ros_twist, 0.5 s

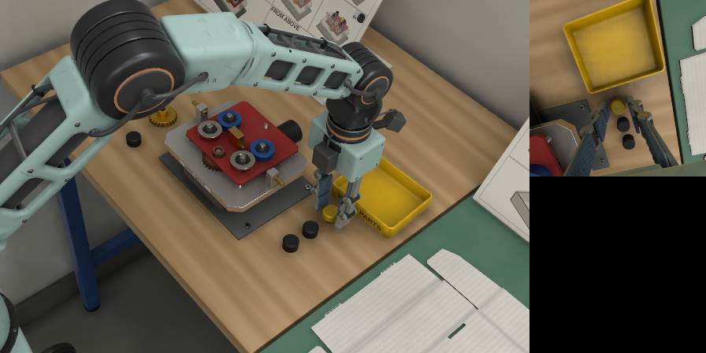R 598 -68 33, 1 1 -100, 12 -99 -1, 36. Base. Camera 56 -583 939, 40 52 -75, 83 -56 6

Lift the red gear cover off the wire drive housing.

twist: {linear: {x: 0.000, y: 0.002, z: 0.104}, angular: {x: 0.00, y: 0.00, z: 0.00}}
gripper: {position: 0.036}
cmd_vel: {linear: {x: 0.000, y: 0.000}, angular: {z: 0.000}}
